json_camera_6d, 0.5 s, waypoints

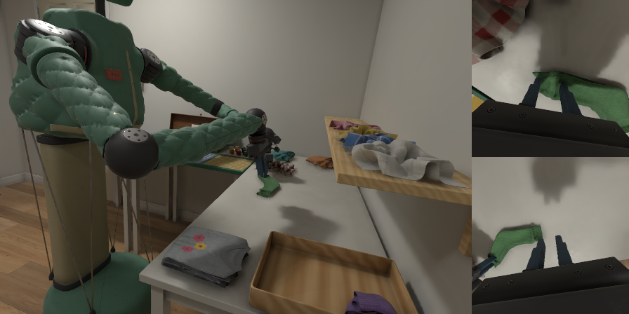R 103 56 1007, 14 94 30, -43 33 -84, 22. L 147 94 1346, -5 98 19, 34 20 -92, 37. Base. Camera 1213, 8 -96 -25
{"right": {"position": [0.103, 0.056, 1.007], "rotation": [0.893, 0.005, -0.450, -0.427, 0.330, -0.842], "gripper": 0.022}, "left": {"position": [0.147, 0.094, 1.346], "rotation": [0.940, -0.015, 0.341, 0.337, 0.199, -0.920], "gripper": 0.037}, "base": [0.000, 0.000, 0.000]}

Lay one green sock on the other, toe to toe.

{"right": {"position": [0.103, 0.056, 1.007], "rotation": [0.891, 0.010, -0.453, -0.430, 0.334, -0.838], "gripper": 0.022}, "left": {"position": [0.149, 0.098, 1.343], "rotation": [0.940, -0.018, 0.342, 0.338, 0.199, -0.920], "gripper": 0.028}, "base": [0.000, 0.000, 0.000]}
